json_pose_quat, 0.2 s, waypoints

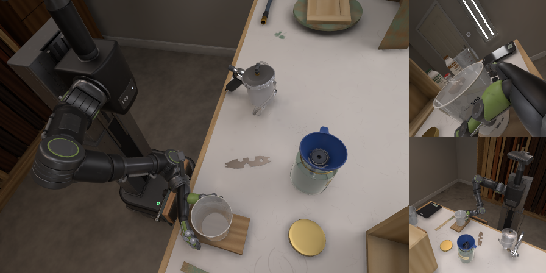R 515 -338 984, 97 -14 -17, -14 -99 1, 83, tips 16 -17 107, 25 116 99, 7 117 105, -11 114 104, -32 110 81. Camera 635 -499 1678, -25 50 -83, 95 29 -12
{"arm": {"position": [0.515, -0.338, 0.984], "rotation": [0.050, 0.765, -0.048, 0.640], "gripper": 0.083, "thumb": [0.016, -0.017, 0.107], "index": [0.025, 0.116, 0.099], "middle": [0.007, 0.117, 0.105], "ring": [-0.011, 0.114, 0.104], "little": [-0.032, 0.110, 0.081]}}

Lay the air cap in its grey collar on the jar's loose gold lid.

{"arm": {"position": [0.511, -0.336, 0.988], "index": [0.025, 0.115, 0.100], "middle": [0.006, 0.117, 0.105], "ring": [-0.012, 0.117, 0.101], "little": [-0.032, 0.111, 0.080]}}
